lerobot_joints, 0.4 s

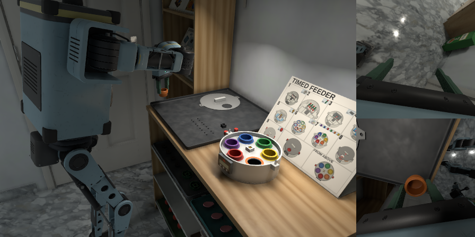R joints 87 3 -89 76 75 -86 -30, 459 43 906, -1 0 -100, -97 -23 1, 53. L joints 30 18 -119 36 -91 45 -122, -17 321 458, -62 17 -76, -26 87 41, 110. Torso joints 494. Base. Camera -340 -1046 1454, 56 68 -47, 77 -64 -1
{"right_j1.pos": 87.0, "right_j2.pos": 3.2, "right_j3.pos": -89.3, "right_j4.pos": 75.8, "right_j5.pos": 75.0, "right_j6.pos": -86.3, "right_j7.pos": -30.3, "right_grip.pos": 48, "left_j1.pos": 29.7, "left_j2.pos": 18.4, "left_j3.pos": -119.2, "left_j4.pos": 36.2, "left_j5.pos": -91.0, "left_j6.pos": 44.8, "left_j7.pos": -121.6, "left_grip.pos": 100, "t1.pos": 494.5, "forward.pos": 0.0, "left.pos": 0.0, "turn_left.pos": 0.0}

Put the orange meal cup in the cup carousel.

{"right_j1.pos": 90.4, "right_j2.pos": 17.1, "right_j3.pos": -86.7, "right_j4.pos": 92.3, "right_j5.pos": 78.8, "right_j6.pos": -90.6, "right_j7.pos": -23.9, "right_grip.pos": 44, "left_j1.pos": 29.4, "left_j2.pos": 18.1, "left_j3.pos": -119.0, "left_j4.pos": 35.6, "left_j5.pos": -90.8, "left_j6.pos": 44.9, "left_j7.pos": -122.1, "left_grip.pos": 100, "t1.pos": 495.1, "forward.pos": 0.0, "left.pos": -0.1, "turn_left.pos": 0.0}
